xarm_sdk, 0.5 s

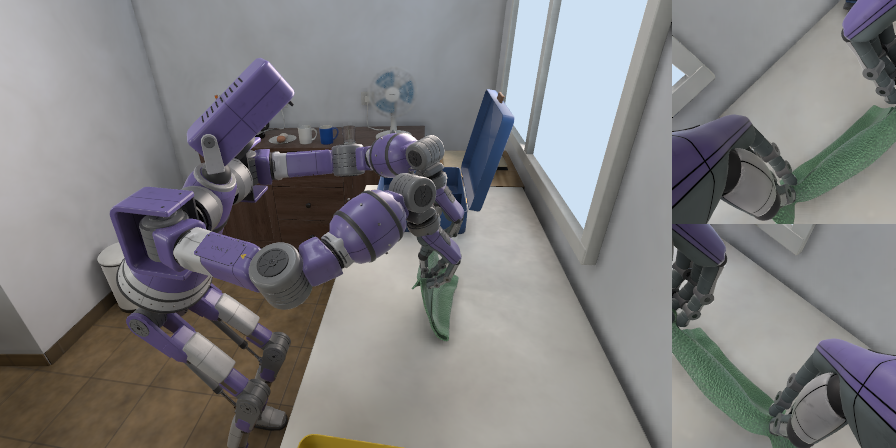R 635 -90 153, -29 2 -96, 95 9 -29, 0, tips 15 38 124, 22 51 126, 2 48 124, -13 47 122. L 647 70 153, -30 2 -95, -93 22 29, 0, tips 16 -45 122, 22 -58 126, 2 -53 124, -12 -49 122. Base. Camera 631 -801 690, -24 84 -49, 97 23 -7
right.set_servo_cartesian([635.4, -90.4, 153.0, -163.1, -2.7, 94.7])
right.set_gripper_position(0)
right.move_thumb(15.5, 37.6, 124.2)
right.move_index(21.9, 51.0, 125.8)
right.move_middle(2.2, 47.8, 124.1)
right.move_ring(-13.0, 47.3, 121.7)
left.set_servo_cartesian([646.8, 70.4, 152.7, 162.9, -2.7, -102.6])
left.set_gripper_position(0)
left.move_thumb(15.8, -44.7, 122.4)
left.move_index(22.2, -57.5, 125.9)
left.move_middle(2.5, -53.2, 124.5)
left.move_ring(-12.3, -49.2, 121.7)
base.move(0.0, 0.0, 0.0)

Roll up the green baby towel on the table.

right.set_servo_cartesian([637.2, -90.5, 155.4, -163.1, -2.7, 94.2])
right.move_thumb(20.2, 73.5, 105.3)
right.move_index(18.7, 26.8, 113.5)
right.move_middle(4.6, 39.0, 119.2)
right.move_ring(-13.0, 47.9, 121.5)
left.set_servo_cartesian([649.3, 71.6, 155.0, 163.3, -2.3, -102.7])
left.move_thumb(19.8, -73.6, 106.2)
left.move_index(19.5, -34.9, 115.6)
left.move_middle(4.4, -43.3, 119.4)
left.move_ring(-12.3, -49.1, 121.7)
base.move(-0.1, 0.0, 0.0)
